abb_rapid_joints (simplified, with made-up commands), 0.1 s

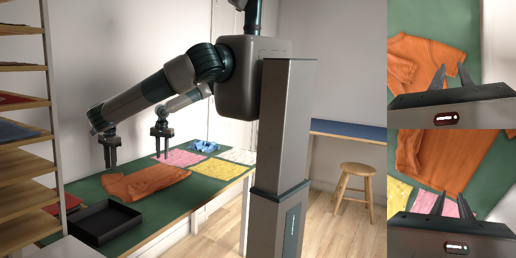R joints 74 13 -107 73 -100 66 -51, 639 -44 839, 0 0 -100, 90 44 0, 36. L joints 56 31 -71 71 63 -81 -46, 678 257 839, -1 0 -100, 99 11 -1, 38. Torso joints 857. Base. Camera -621 980 1396, 68 -69 -24, -71 -71 2
T_ROB_R: MoveAbsJ [73.6,13.0,-107.1,73.0,-100.4,65.9,-51.3], v10, fine, tool0;
T_ROB_R: g_MoveTo 35.9;
T_ROB_L: MoveAbsJ [56.1,31.0,-70.6,71.0,62.8,-81.3,-46.5], v10, fine, tool0;
T_ROB_L: g_MoveTo 37.9;
Set_torso [857.0];
Set_base [0.0,0.0,0.0];

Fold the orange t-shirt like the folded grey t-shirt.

T_ROB_R: MoveAbsJ [72.0,11.6,-106.0,67.7,-100.2,65.4,-42.6], v300, fine, tool0;
T_ROB_R: g_MoveTo 31.9;
T_ROB_L: MoveAbsJ [56.4,28.6,-70.4,64.7,62.9,-79.1,-50.3], v300, fine, tool0;
T_ROB_L: g_MoveTo 33.9;
